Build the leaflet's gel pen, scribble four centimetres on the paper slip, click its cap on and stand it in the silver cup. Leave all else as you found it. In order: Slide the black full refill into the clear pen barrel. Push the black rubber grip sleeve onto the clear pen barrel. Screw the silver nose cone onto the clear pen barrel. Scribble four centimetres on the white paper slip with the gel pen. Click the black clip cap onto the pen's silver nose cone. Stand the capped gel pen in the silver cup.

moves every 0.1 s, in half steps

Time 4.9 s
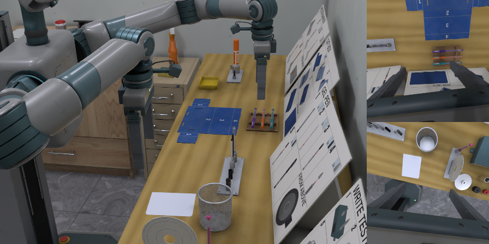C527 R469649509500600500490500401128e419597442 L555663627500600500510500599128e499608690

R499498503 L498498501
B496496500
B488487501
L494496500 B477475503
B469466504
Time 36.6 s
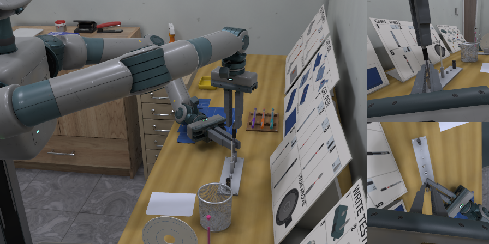C527 R529674585501600500410501544018e471601522 L531690582555501417417500445010e461652707

R497498499500356500500
R497500499500356500500
R497498499500356500500e506518504
R497498499498356501500
R497498499498354501500
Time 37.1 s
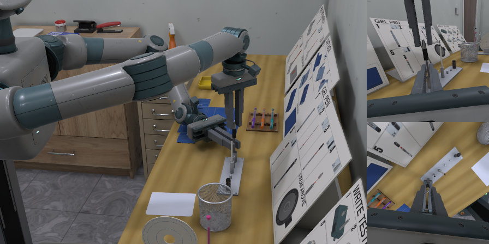C527 R529674585500600500417500444018e472604520 L531690582555501417417500445010e461652707

R496498499500354500500
R497498497500356500500
R497498497500356500500
R497500499500356500500
R497500499498380501500
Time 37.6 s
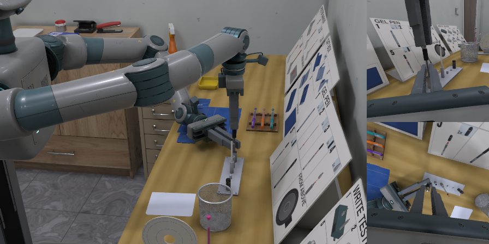C527 R529674585500600500508500400018e473608520 L531690582556501417417500444010e461652707

R499498498500426500500
R497498499500466500481
hold
hold
hold
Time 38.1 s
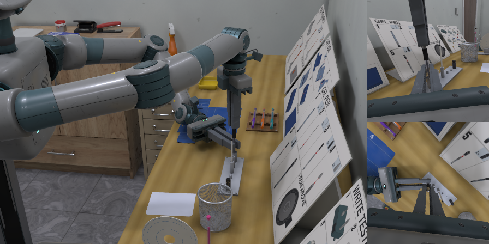C527 R529674585500600500540500408009e473609520 L531690582555500417417500445010e461652707

R497498499500526500500
R497498497500570500500e498490507
R497498497500612500500
R497498497500634500500
R497498499500642500500
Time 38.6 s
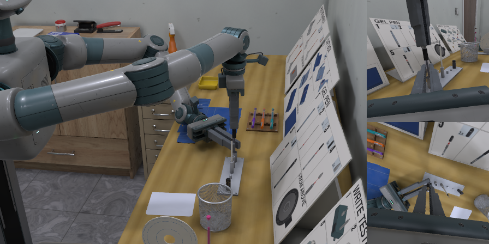C527 R529674585500600500489500401009e473607520 L531690582555501417417500445010e461652707

R497498499500644500500
R497498499500644500500
R497498497500644500500
R497498497500644500500
R497498497500646500500e497486511
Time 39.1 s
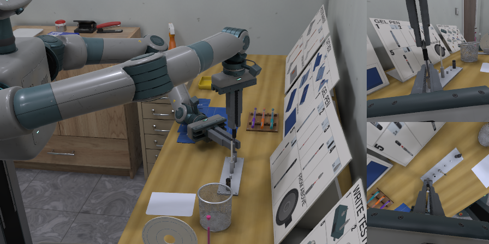C527 R529674585500600500409500460009e472604521 L531690582555501417417500445010e461652707

R497498497500646500500
R497498497500646500500
R497498497500644500500
R497498497500646500500
R495498497500648500500e494480515
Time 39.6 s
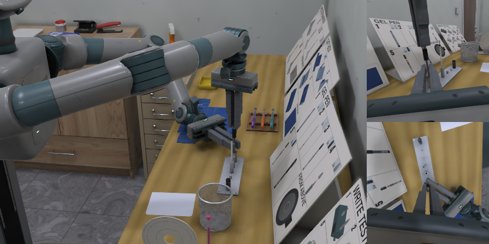C527 R529674585500600500420500560009e471600522 L531690582555501417417500445010e461652707

R495498497500652500500
R495498497500652500500
R495498497500652500500
R497498497500652500500
R497498499500652500500
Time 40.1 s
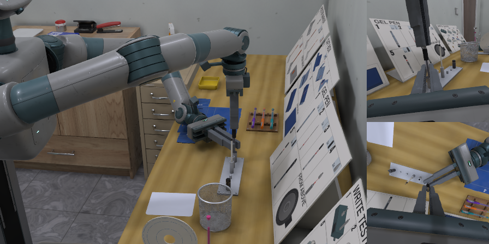C527 R529674585501600500517500599009e470595524 L531690582555501417417500445010e461652707

R496498499501652502500e491480524
R496498499500652500500
R496498499500652500500
R496498499500652500500
R497498499500652500500
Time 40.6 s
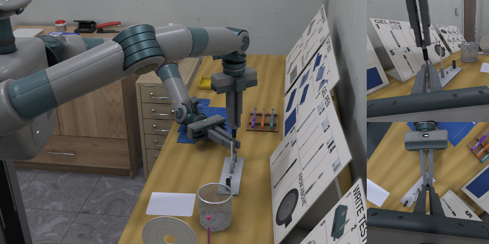C527 R529674585500600500596500529009e467589528 L531690582555500417417500445010e461652707

R497498499500652500500
R497498499500646500500
R497498497500608500500
R497498499500560500500
hold
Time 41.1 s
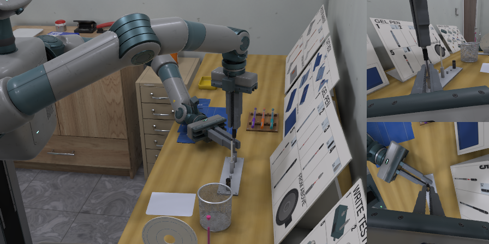C527 R529674585500600499582499443009e465585532 L531690582555500417417499445010e461652707

hold
hold
hold
R497498497502500499510
R497498497502500499508
hold
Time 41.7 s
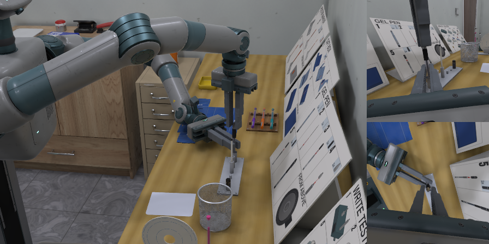C527 R529674585500600500581500441017e465585531 L531690582555501417417500445010e461652707

R497498499500500500500
R497498499500480500500
R497498499500436500500
R497498499500394500500
R497498499500368500500
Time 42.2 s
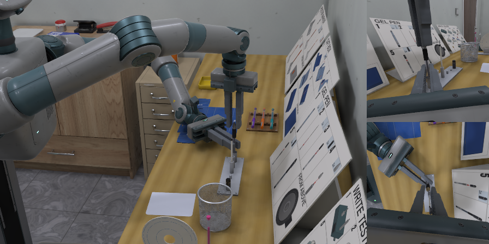C527 R529674585500600500594500467017e466587530 L531690582555501417417500445010e461652707

R497498499500358500500
R497498497500356500500e513528487
R499498496500356500500
R497498499500356500500
R497500499500356500500
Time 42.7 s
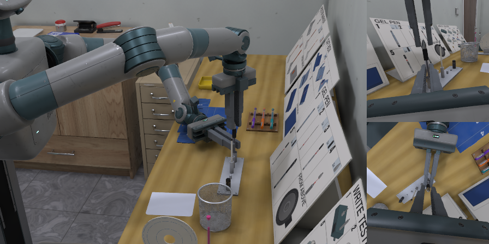C527 R529674585500600500577500564017e468592526 L531690582555501417417500445010e461652707

R497498499500356500500
R499498498500356500500
R499498498500356500500
R497498499500356500500
R497498499500356500500
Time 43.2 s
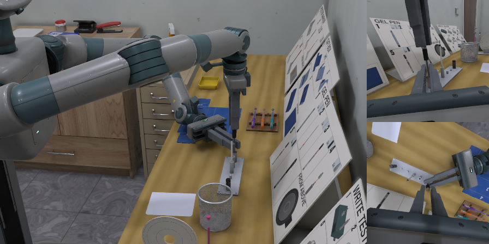C527 R529674585500600499483501598017e470597523 L531690582555501417417500445010e461652707

R497498499502358499500
R497498499500358500500e504522494
R497500497500356500500
R497498499500356500500
R497498499500356500500
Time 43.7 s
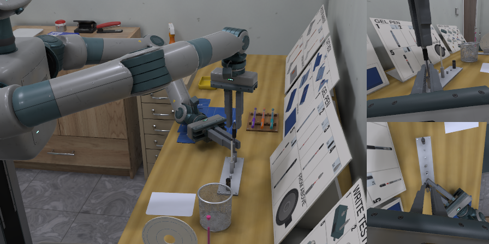C527 R529674585500600500406500534017e471602521 L531690582555501417417500445010e461652707

R497498499500356500500
R497498499500356500500
R497498497500356500500e506516504
R497500499500356500500
R497498499500356500500
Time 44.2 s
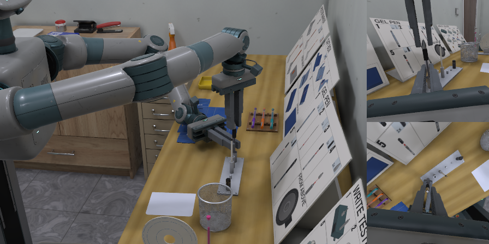C527 R529674585500600500423500436017e472605520 L531690582555501417417500445010e461652707

R497498499498356501500
R497498499498356501500
R497498499500356500500
R497500499500356500500
R499498496500378500500
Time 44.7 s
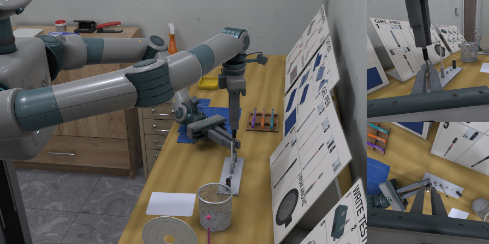C527 R529674585500600500517500401017e473609520 L531690582555501417417500445010e461652707

R497498497500422500500
R497498499500464500482
R497498499
hold
hold
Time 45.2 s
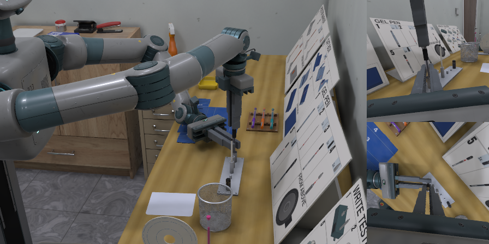C527 R529674585500600500549500413010e473610520 L531690582556501417417499444010e461652707

R497498499500520500500
R497498499500564500500
R497498499500608500500e498490507
R497498499500634500500
R497498499500642500500
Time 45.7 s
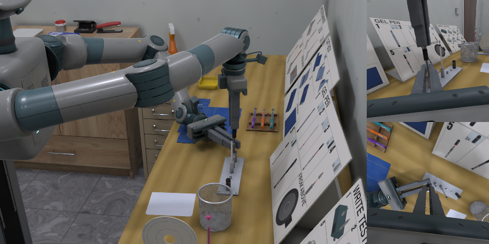C527 R529674585500600500502500400010e473608520 L531690582555501417417499445010e461652707

R497498497500644500500
R497498497500644500500
R497498497500644500500
R497498497500644500500e497486509
R497498497500646500500
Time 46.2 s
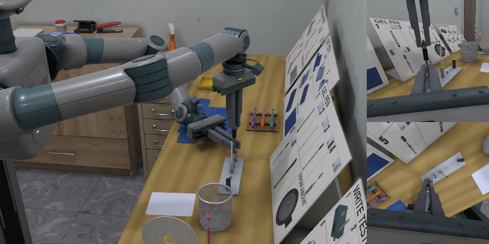C527 R529674585500600500415500448010e472605520 L531690582555501417417500445010e461652707

R497498497500646500500
R497498497500644500500
R497498497500644500500
R497498497500644500500
R497498497500646500500e494480515
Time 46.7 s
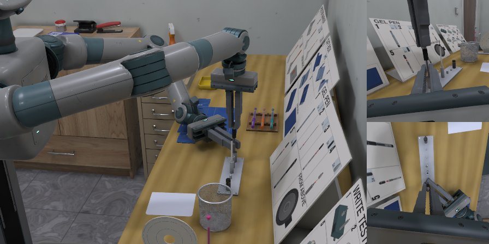C527 R529674585501600500413500549010e471601521 L531690582555501417417500445010e461652707

R495498497500646500500
R495498497501648502500
R495498497501650502500
R495498497501652502500
R495498497500652500500
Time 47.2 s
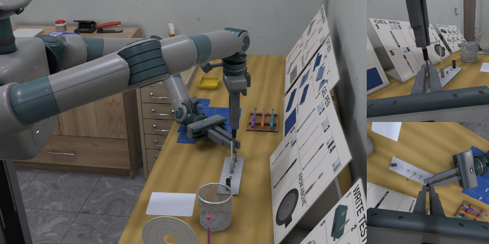C527 R529674585500600500502500600010e470596523 L531690582555501417417500445010e461652707

R496498499500652500500
R496498499500652500500e491478524
R496498499500652500500
R496498499500652500500
R496498499500652500500
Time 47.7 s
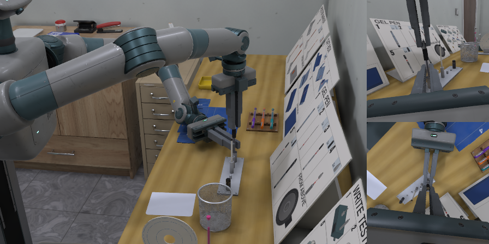C527 R529674584501600500590499543010e468591526 L531690582555500417417500445010e461652707

R497498499501652502500
R497498499501650502500
R497498499500618500500
R497498499500570500500
hold
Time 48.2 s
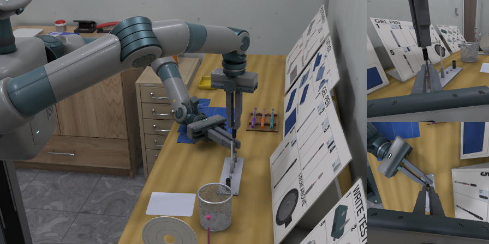C527 R529674584500600500588500453010e466587530 L531690582555500417417499445010e461652707

hold
hold
hold
R497498499500500500510
R497498499500500500508
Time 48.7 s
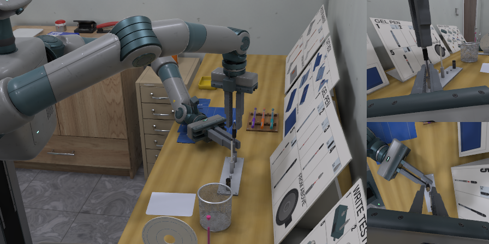C527 R529674585500600499587500450020e466586531 L531690582556501417417499444010e461652707

hold
hold
R497498497502486499500
R497498497502440499500
R497498497500394500500
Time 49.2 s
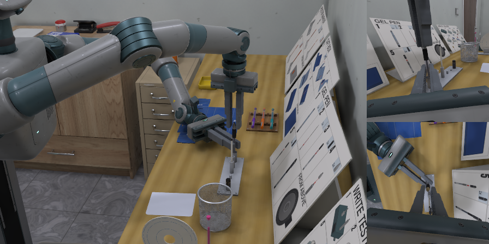C527 R529674584500600500594500467018e466587530 L531690582555501417417500445010e461652707

R497498499500364500500e513528487
R497498499500352500500
R497498499500348500500
R497498499500348500500
R497500499500348500500
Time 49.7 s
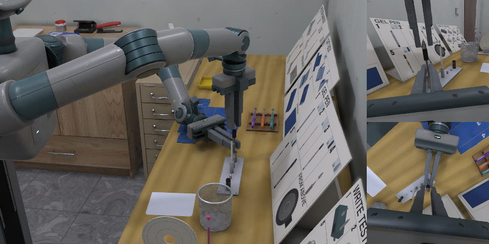C527 R529674585500600500574500567018e468592526 L531690582556501417417500444010e461652707

R499498496500348500500
R499498496500348500500
R499498498500348500500
R497500499500348500500
R497500499500348500500e507524496
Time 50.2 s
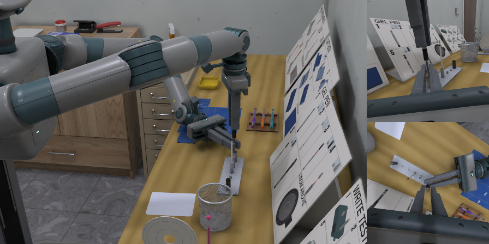C527 R529674585500600499474501596018e470598523 L531690582555501417417500445010e461652707

R497498499500350500500
R497498499500352500500
R497498499500354500500
R497498497500354500500
R497498497501356502500
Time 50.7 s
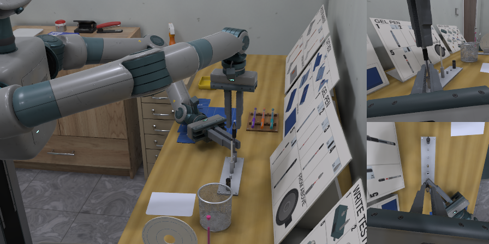C527 R529674584500600499403501523018e472602521 L531690582555501417417500445010e461652707

R497498499500356500500
R497498499500356500500
R497498499500354500500
R499500498500354500500e504516505
R497498499500354500500
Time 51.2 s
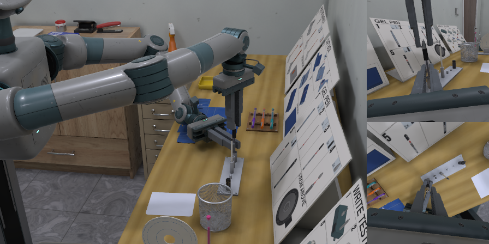C527 R529674585500600500432500427018e473606520 L531690582555501417417500445010e461652707

R497498499500354500500
R497498499498354501500
R497498499498356501500
R497498499498356501500
R497498499500380500500
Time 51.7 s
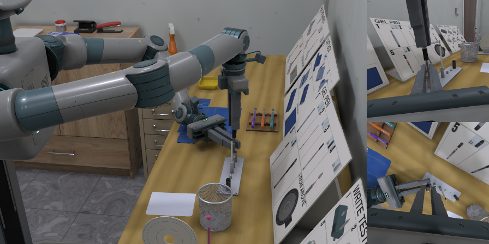C527 R529674585500600500530500405018e473609520 L531690582555501417417500445010e461652707

R497498499500424500500
R497498497500466500489
hold
hold
hold
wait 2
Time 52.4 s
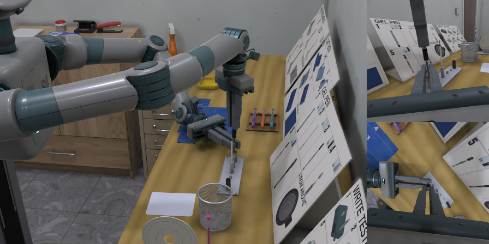C527 R529674585500600500551500414010e473610520 L531690582555501417417500445010e461652707

R497498499500542500500
R497500499500586500500
R497500499500618500500
R497500499500628500500e496488506
R497500497500630500500
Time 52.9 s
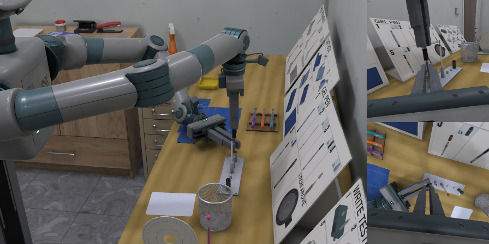C527 R529674585500600500488500401010e473608520 L531690582555501417417500445010e461652707

R497500497500632500500
R497500497500632500500
R497500497500632500500
R497500497500632500500
R497500497500632500500
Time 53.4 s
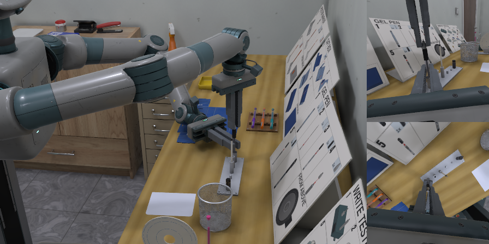C527 R529674585500600500412500453010e472605520 L531690582555501417417500445010e461652707

R497500497500632500500
R497500497500630500500
R497500497500630500500e495482510
R497500497500632500500
R497500497500632500500
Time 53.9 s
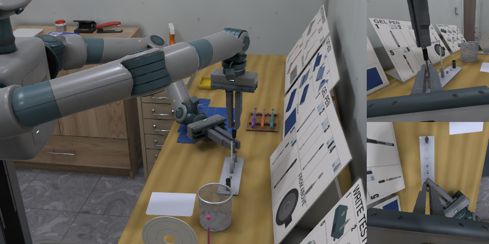C527 R529674585500600500411500545010e472602521 L531690582555501417417500445010e461652707

R497500497500632500500
R497500497500632500500
R497498497500632500500
R497500497500632500500
R495500497500632500500
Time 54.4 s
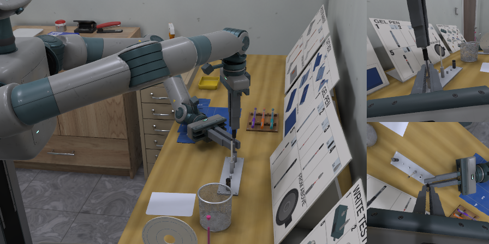C527 R529674585501600500486500599010e470598522 L531690582555501417417500445010e461652707

R495500497501632502500
R495500497501632502500
R497500499501632502500e493482523
R497500499500632500500
R497500499498632501500
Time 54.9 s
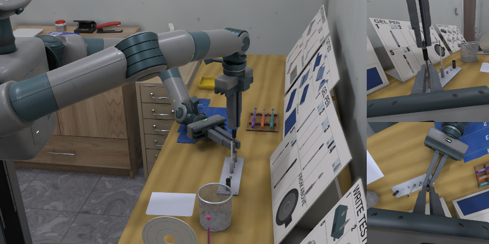C527 R529674585500600500573499569010e469593525 L531690582555501417417500445010e461652707

R497500499498626501500
R497498499500496500500 L497498499500500500500
hold
hold
hold
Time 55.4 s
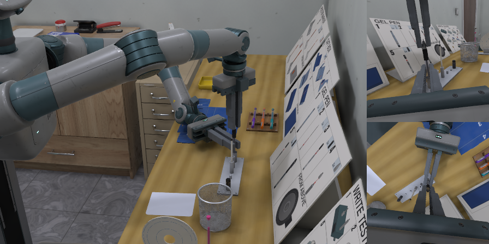C527 R529674585500600500579500562010e468592526 L531690582555501417417500445010e461652707

hold
R497498499502536499500
R497498499502576499500
R497498497500608500500
R497498499500612500500
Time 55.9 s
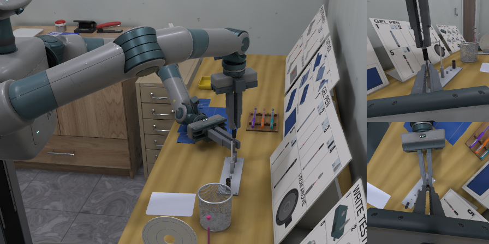C527 R529674585500600500597500525010e468591526 L531690582555501416416500445010e461652707

R497498499500582500500
R497498499500544500510
R497498499500516500508
R499494496
R499474496
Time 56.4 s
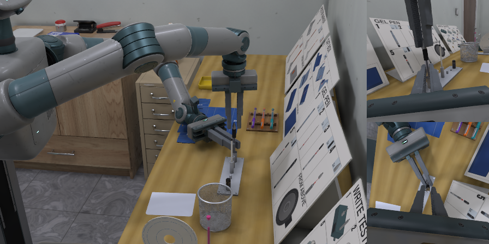C527 R529674585500600500600500498018e467589528 L531690582555501417417500445010e461652707

R496454495500498500500
R488442489499488498500
R473448477497474497500
R453466459496450493500e478452446
R434484440493426492497 L497494499
